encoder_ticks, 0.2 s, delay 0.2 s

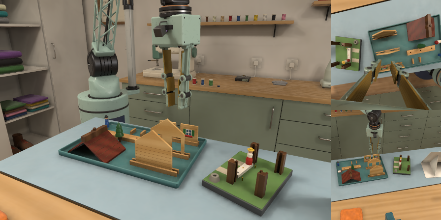R joints 6 26 103 1 50 -104, 752 -70 181, 3 1 -100, -99 -14 -3, 37. Torso joints 32. Base. Camera 1274 -512 382, -75 57 -32, 61 79 0
2114,2338,3221,2057,2616,862,37,32,0,0,2048

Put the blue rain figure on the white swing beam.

2158,2270,3349,2050,2570,827,37,32,0,0,2048
